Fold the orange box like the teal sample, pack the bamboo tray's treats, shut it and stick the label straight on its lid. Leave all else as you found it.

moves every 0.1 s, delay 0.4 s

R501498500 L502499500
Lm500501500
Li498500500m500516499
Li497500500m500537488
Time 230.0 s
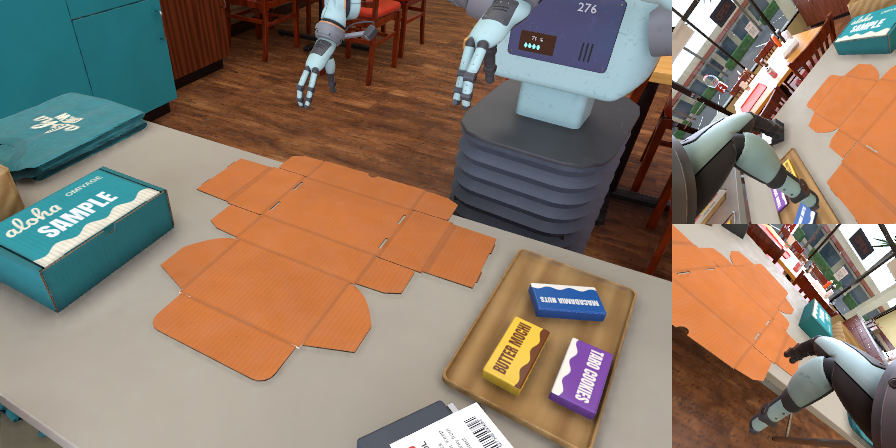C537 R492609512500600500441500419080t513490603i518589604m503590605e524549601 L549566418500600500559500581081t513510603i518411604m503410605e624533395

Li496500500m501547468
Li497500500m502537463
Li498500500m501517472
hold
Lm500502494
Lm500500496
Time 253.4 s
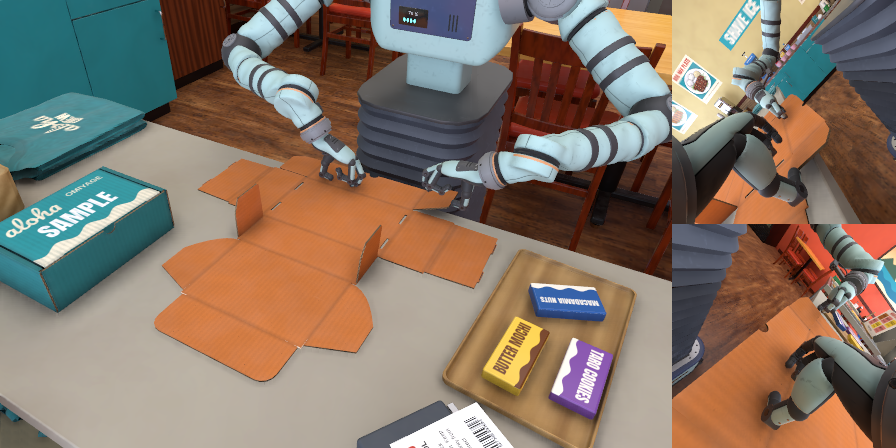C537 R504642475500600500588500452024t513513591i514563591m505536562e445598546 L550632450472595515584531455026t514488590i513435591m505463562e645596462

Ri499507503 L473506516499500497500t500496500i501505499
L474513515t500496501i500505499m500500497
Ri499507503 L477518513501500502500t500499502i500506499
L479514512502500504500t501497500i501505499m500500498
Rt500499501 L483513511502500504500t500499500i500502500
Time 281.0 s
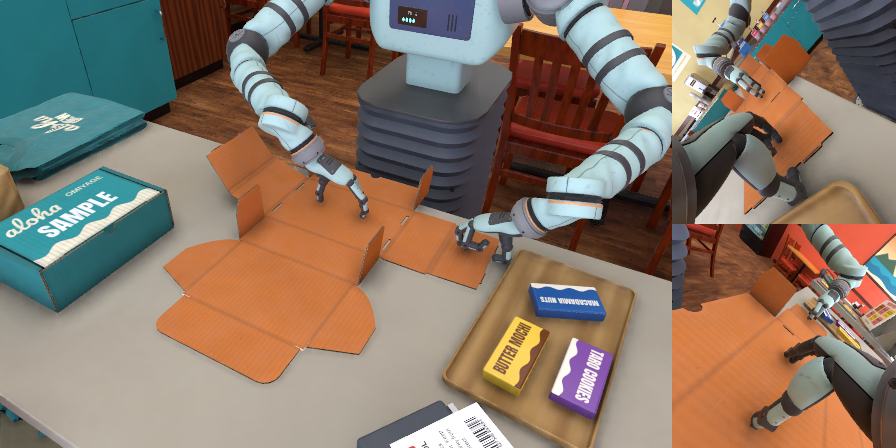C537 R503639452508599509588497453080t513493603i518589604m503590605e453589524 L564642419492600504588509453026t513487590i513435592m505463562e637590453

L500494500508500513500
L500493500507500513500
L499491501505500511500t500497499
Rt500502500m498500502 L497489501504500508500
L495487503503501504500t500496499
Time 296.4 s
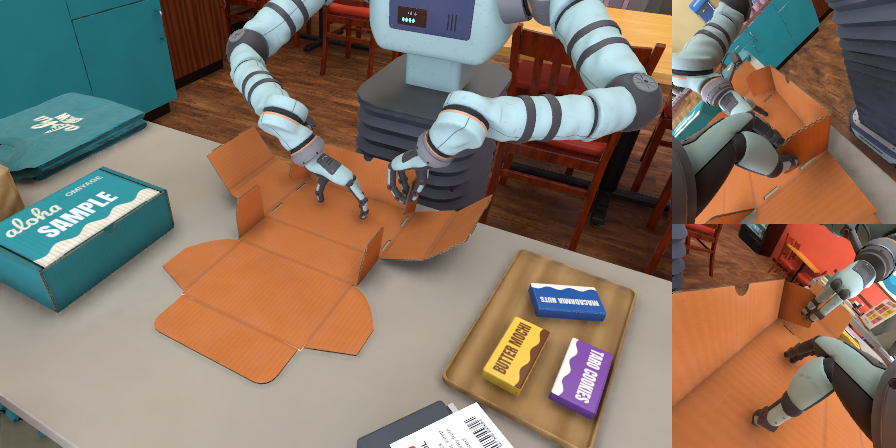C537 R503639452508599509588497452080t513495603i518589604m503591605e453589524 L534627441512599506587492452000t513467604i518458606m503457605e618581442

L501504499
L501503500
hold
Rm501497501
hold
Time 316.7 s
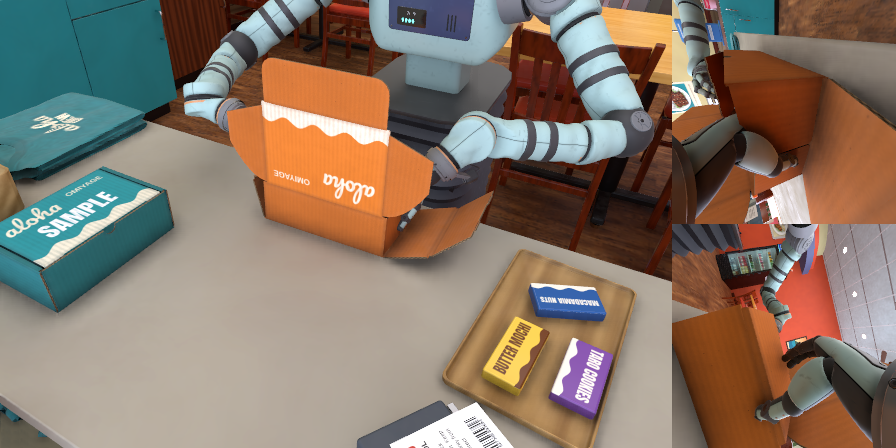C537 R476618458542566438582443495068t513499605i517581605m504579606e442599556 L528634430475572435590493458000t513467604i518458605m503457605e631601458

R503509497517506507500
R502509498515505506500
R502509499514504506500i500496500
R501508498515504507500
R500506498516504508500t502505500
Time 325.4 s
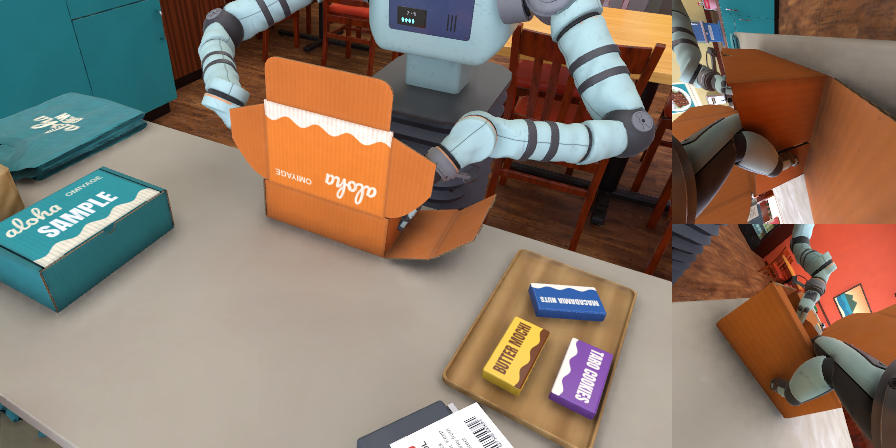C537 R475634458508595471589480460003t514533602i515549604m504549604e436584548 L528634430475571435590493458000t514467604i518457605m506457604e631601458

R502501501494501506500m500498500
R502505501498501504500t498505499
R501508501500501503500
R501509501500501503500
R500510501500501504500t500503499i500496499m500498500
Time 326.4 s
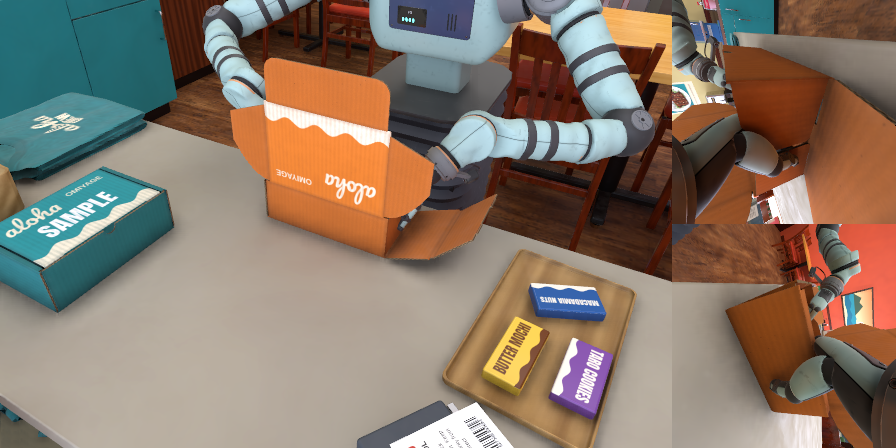C537 R476634459490589455591490459006t513533603i517551605m504551605e435584553 L528634430475571434590493458000t514467604i518457606m506457605e631601458

hold
hold
R497512501499500504500 Lt508467480m499510495
R497512501499500505500
Lm498511494
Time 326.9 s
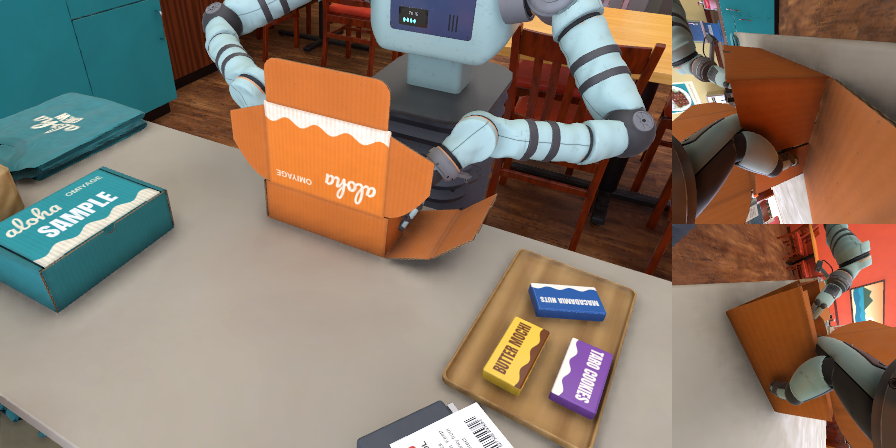C537 R476635459484589458590495456006t512531603i518549605m504550605e434583551 L529634430475571435590493458000t514467604i518458605m506457605e631601458

Lm497512493
hold
Lm500508495
R496512501
R497514501499499503500
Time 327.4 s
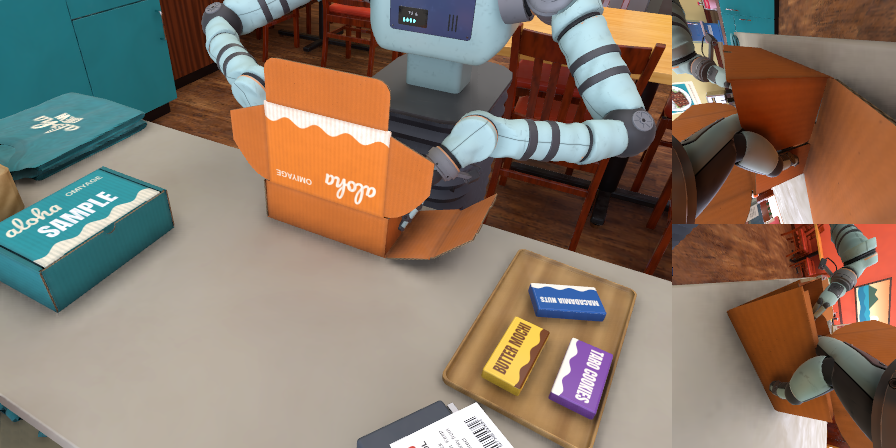C537 R476635459481589459590498456006t512531603i518549605m504550605e435583550 L529634430475571434590493458000t514467604i518458605m507457605e631601458

R497515501500499505500
hold
hold
R496514501
hold
Lt507469482i497524486m500507496
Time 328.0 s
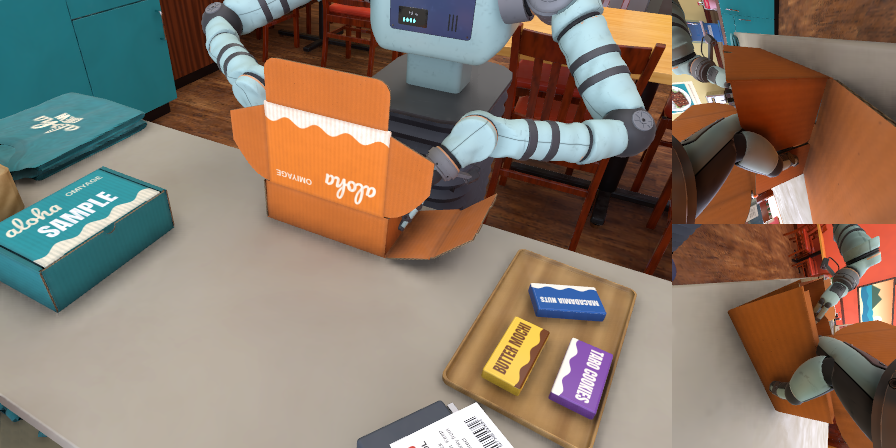C537 R476635459480590460590501456006t512531603i518549605m504550605e435582549 L529634430475571435590493458000t514467604i518458605m504457605e631601457

R496515501 Lt506476488i497519490m500504498
R497516501 Lt506481492i498516493m500502499
Lt505485494i498513494m501501499
R497517500 L499500499t505487495i498512495
Lt505488496i498510496m500501499
Lt503489497i497508497
Lt503491497m500501500
hold
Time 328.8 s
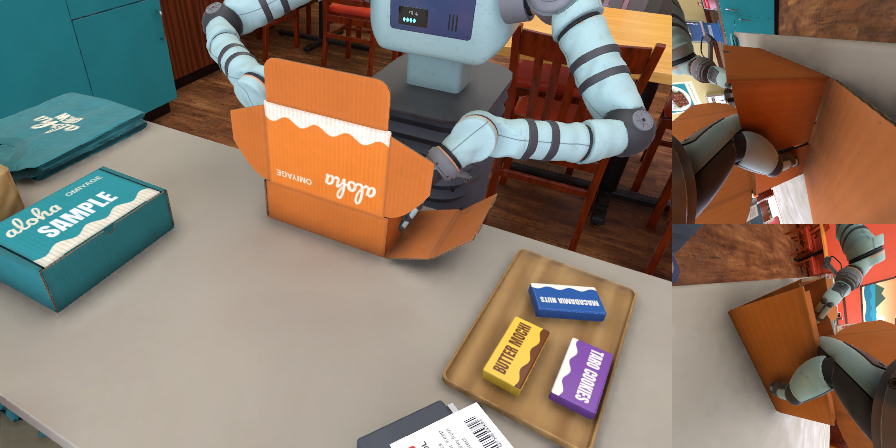C537 R477635459479590461590502456006t512530604i518549605m504549605e435582549 L529634430475571434590493458000t514468604i520458606m503456605e631601457

R497515501497499501500t502509498i500497499m500498499 Lt502492497i499507497
R499508502497500498500t503521491i499489495m500494497
R501500503498501495500t506533482i499481490m500490495 Li499506498m500499500
R501496502501500492500t507536479i499479489m500490495 Lt501491497m500501499
R501493500504498489500t507536478m501490495
R501492499505497486500m501490495
R500494500505496485500 Lt502492498
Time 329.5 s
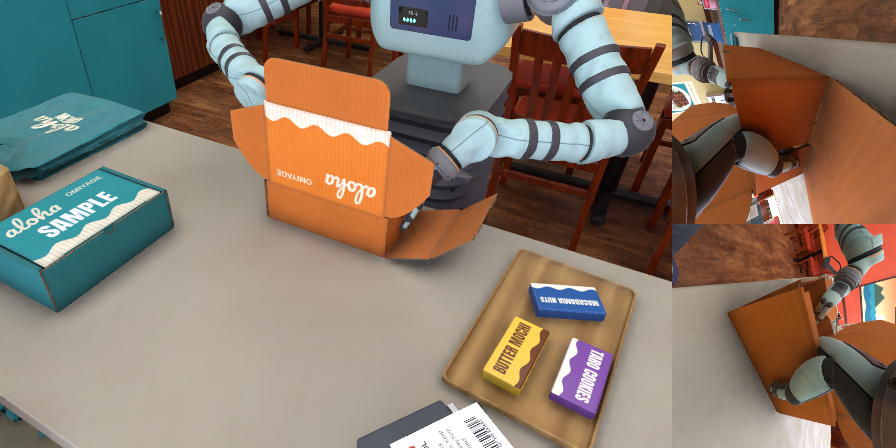C537 R477635459481590462590500456005t511530604i517548604m504548604e435582549 L529634430475571434590493458000t514470605i518459605m504456605e631601457

R500495500502496485500 L501500501
R500497501499497487500t506532481i499480489
R500499501499498492500t505526487i499484492m501492496
R500498501499499496500t506529485i499483491m501492496
Rt507533481i499482490m501491495
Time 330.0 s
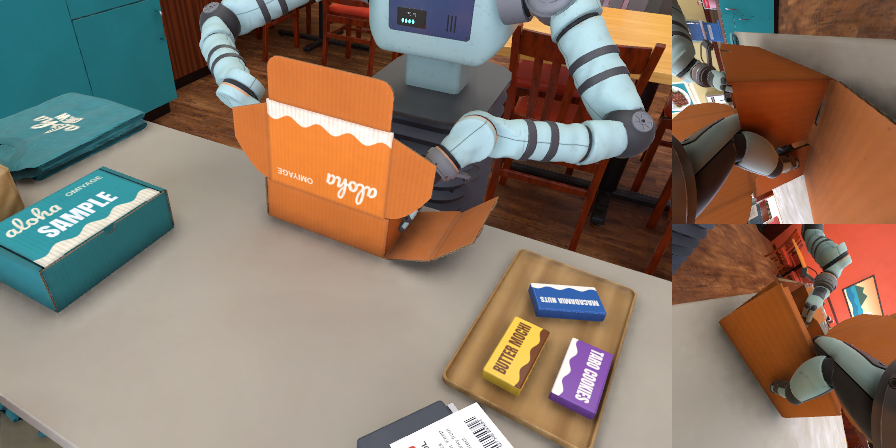C537 R477634459501596471589486457003t511532603i518547604m503547604e435582548 L528634430475571435590493458000t513469605i518458605m503457604e631601457

Rt507537478i498480488m501490494
R502498501499499498500t507534481i498481490m501491495
R502500502497499501500t505528487i499486493m500493497
R503502502495500504500t504522491i499490495m500496498
R502501502493501507500t503518493i499492496
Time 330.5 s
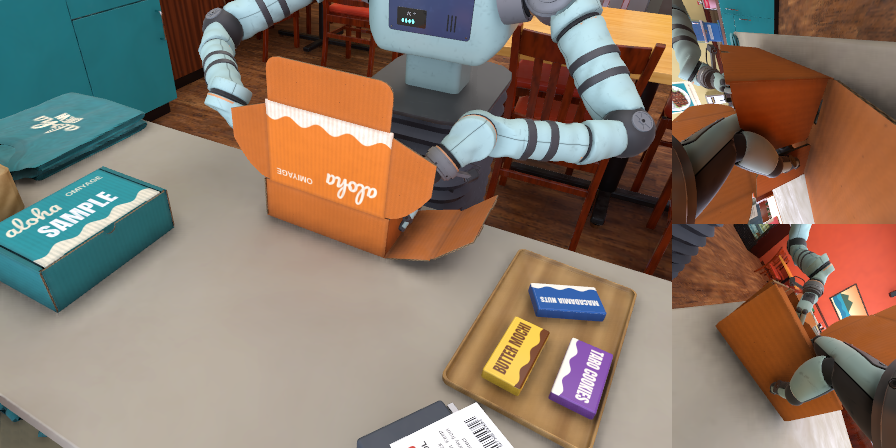C537 R477633459511595471588477459003t511530604i518546604m503547604e436585549 L528634430475572435590493458000t513470605i518458605m503457604e631601458

R502499503491501510500t502515495i499493497m500496498
R503498503489501511500t501512496i499493497m500496498
R503499502490501510500t500511496
R502502501494501507500t499510497i500494498m500497499
R501505500497501504500t497509497
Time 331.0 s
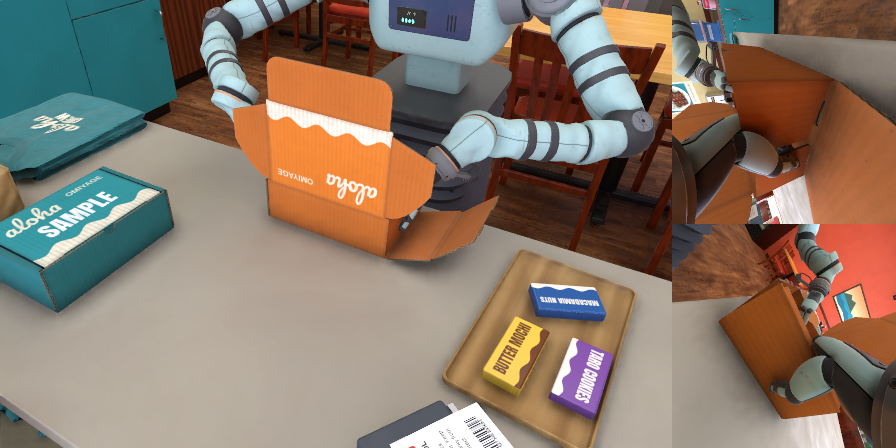C537 R477634459503594465589481459004t512531604i518548604m504548605e435584551 L528634430475571434590493458000t513470605i518458605m503457604e631601458

R501507500499501504500t496508497i500494498
R501508501499501504500m500497498
R500509501499502504500i500495498 Lt503491497i499504498
R500510501500502505500t500508497i500496498
R500512501500502507500
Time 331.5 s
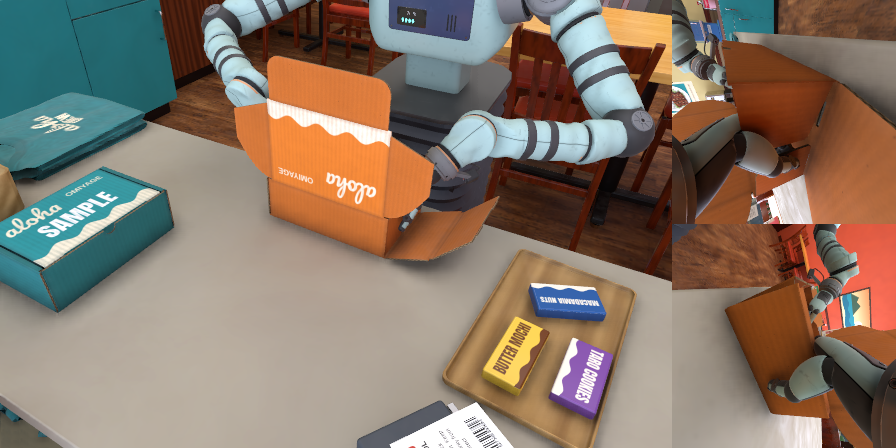C537 R477634459491589455590488459005t515531604i517549605m504549605e434584554 L528634430475571434590493458000t513470605i518458605m503457604e631601458

R500513501500502508500m500497499
R500512501500502507500
hold
Ri500496499
hold
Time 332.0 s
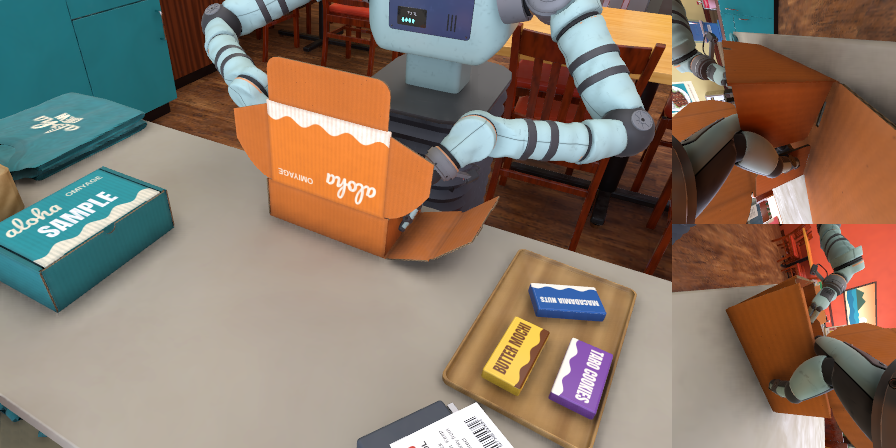C537 R477635460487590458589493456005t514532603i518550605m504550605e434583552 L528634430475571434590493458000t513470605i517459605m503457604e631601458

Rt501509497i500495499 Lt502493498i500503499
Rt501512496i499493498m500496498 Lt501498499i500501500
Rt501513496 Lt500501500i500499500m500499500
Lt500501500i500498500m500498500
Lt500501500i500498501m500497500
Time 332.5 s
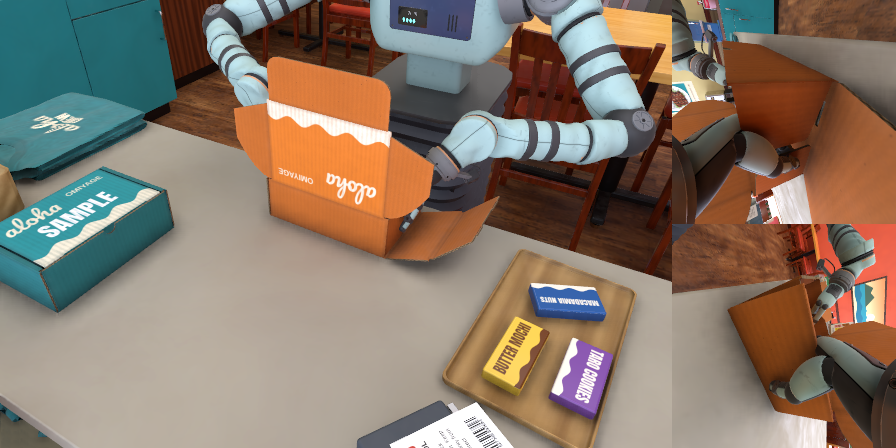C537 R478635460483589459589496454005t513531603i518549604m504549605e435584552 L529634430475571435590493458000t513470605i517459605m503457604e631601457

Lt500502500i500496501m500497500
Lt501505500i500491501m500494501
Lt500508500i500485501m500492501
Lt500507499i500490500
Lt500504499
Lt500500499m500498500
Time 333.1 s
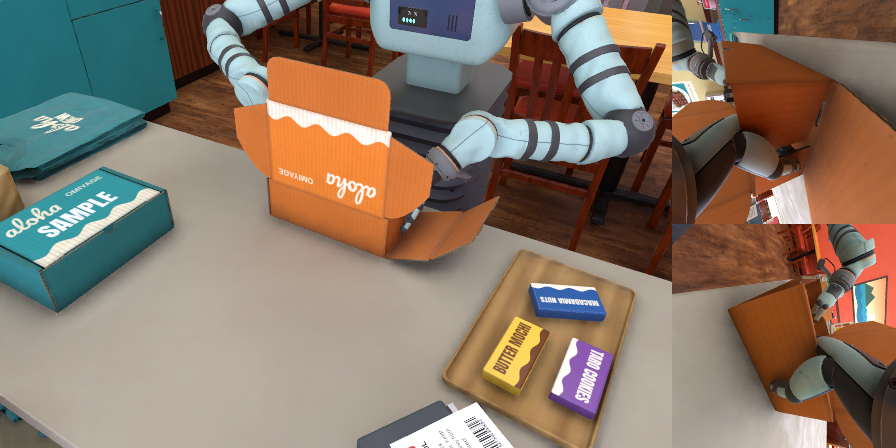C537 R478635460482589459589497454004t513532604i517549605m503549605e435584552 L529634430475572435590493458005t513473605i517456606m503454604e631601457

Lt500499500i500500499
R498509500 L499498500t500502500i500497499m500496500
R499506500 L500489501t500506500i500494499m500493500
R500502499 L501477502501501500500t500503500i500496500m500496500
R500502499 L504466501504502500500t500507500i500492500m500492500
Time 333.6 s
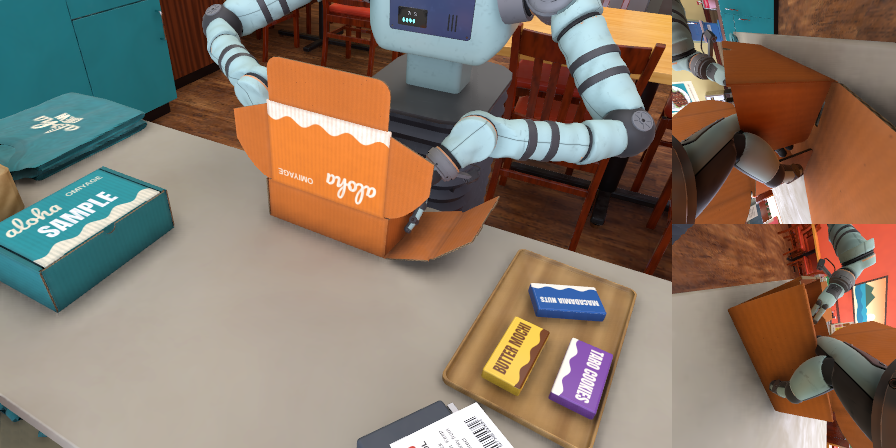C537 R478635460482589459589497454004t513532604i517549605m503549605e435584552 L529634430475571435590493458021t513479604i517445606m503446605e631601457

L507460500509503499500e505470482
L511462497517506498500t500503500e507461481
L515469492524508498500e509459483
L525476484523506498500i500499500m500499500e515467492
L534483478519505499500
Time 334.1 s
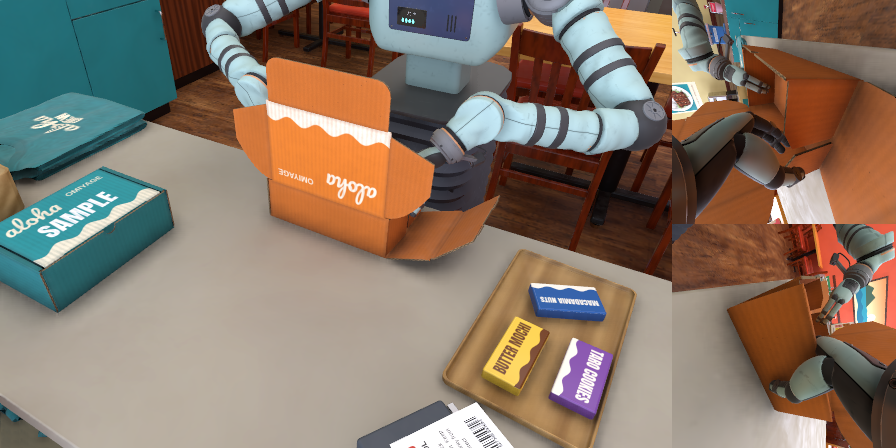C537 R478635459482589458589497454004t513532604i517549605m503549605e435584551 L530623430474574438590495456034t513485604i517438605m503438605e633595454

L539491474514503500500
L542497472510502499500
L543500472509501499500
L542502472508501499500
L540504473508501499500
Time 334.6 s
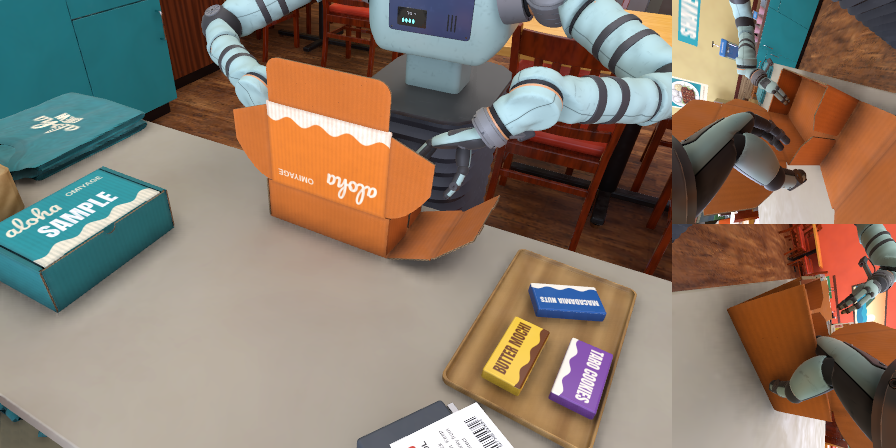C537 R478635459482589458589497455005t513531604i517549605m503549605e435584552 L543610424471592472584510447039t513487604i517435605m503435605e640577448

L537508476508501499500
L526517483506501499500
L514525490
L506525497
L501520501
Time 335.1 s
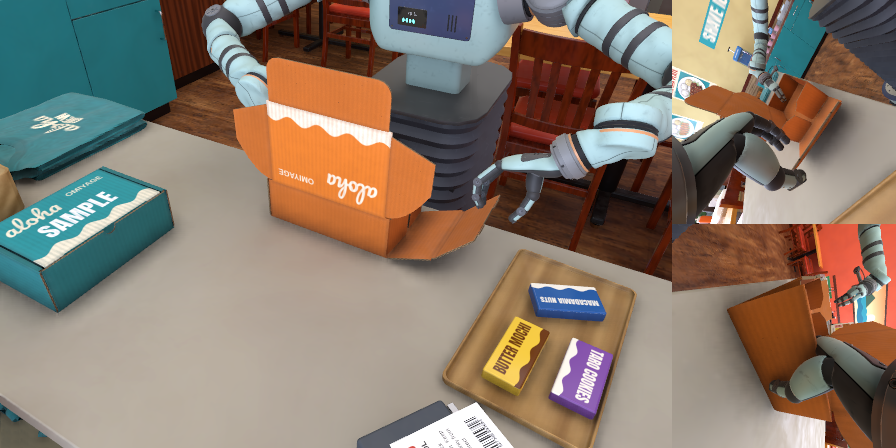C537 R478635459482589458589497455005t513531604i517549605m504549605e435584552 L566612410471595489583519447039t513487604i517435605m503435605e647574451

L499511501
hold
hold
hold
hold
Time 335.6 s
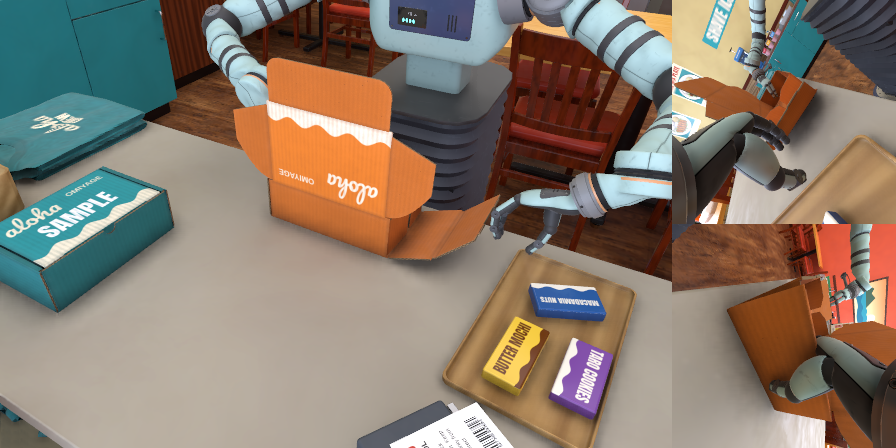C537 R478635459482589458589497455005t513531604i517549605m503549605e435584552 L572624406471596493582521448039t513487604i517435605m503435605e645579452

hold
hold
L500498501
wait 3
L493499509500499500500
L486497516500498501500t500502500i500498500m500498500
L484489516502499503500
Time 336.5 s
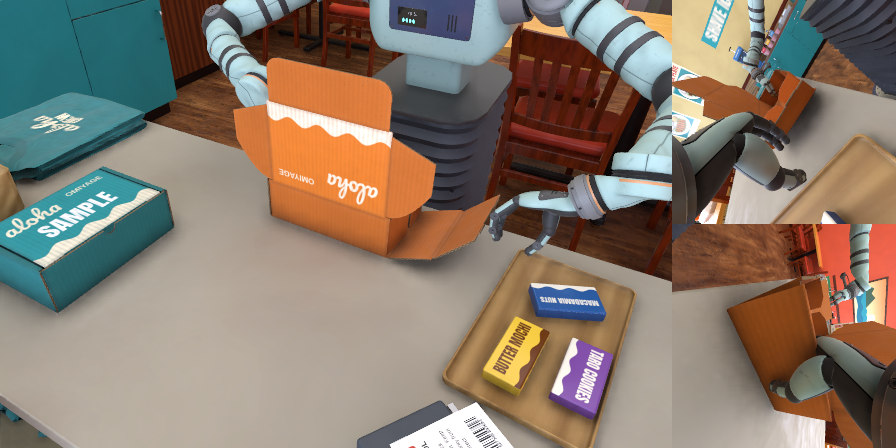C537 R478635459482589458589497455005t513531604i517549605m503549605e435584552 L572624406472596493583521448039t513487604i517435605m503435605e645579452

L481482513503501506500t500503500i500497500m500497500
L476479514503502508500t500503500i500497500m500496500
L471480517502502510500
L468485520500503513500t500504500i500496500m500494500e493511500
L467490521498504515500t500502500i500498500
